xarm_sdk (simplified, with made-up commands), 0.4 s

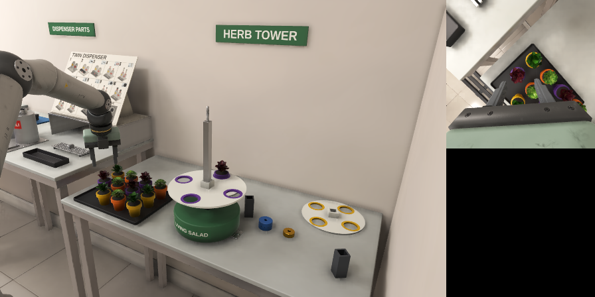R 620 371 125, 13 16 -98, 79 -61 0, 59. Base. Camera -58 -470 560, 82 45 -35, 49 -87 2
arm.set_servo_cartesian([620.0, 370.6, 124.7, -179.9, -12.0, 52.1])
arm.set_gripper_position(452)
base.move(0.0, 0.0, 0.0)

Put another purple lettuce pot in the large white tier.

arm.set_servo_cartesian([618.1, 383.8, 102.7, -180.0, -11.9, 52.3])
base.move(0.0, -0.2, 0.0)
